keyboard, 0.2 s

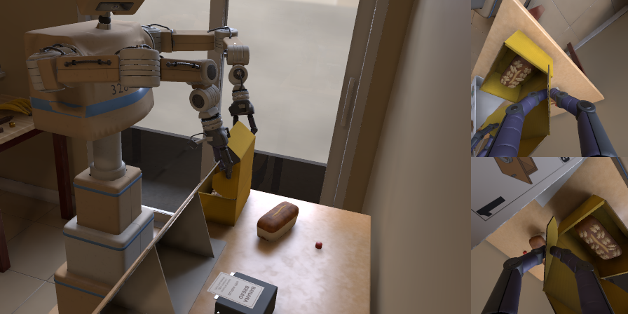R 23 574 1104, 33 94 -9, -40 23 89, 0, tips 0 -7 146, 0 7 146. L 87 578 1366, 20 90 -40, 86 4 51, 0, tips 0 7 146, 0 -7 146. Base. Camera 1628, 4 42 90, 100 -8 0

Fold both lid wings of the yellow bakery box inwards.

R> a3 f1 w5 i4 e7 l2 L> a5 s4 k2 q7 j2
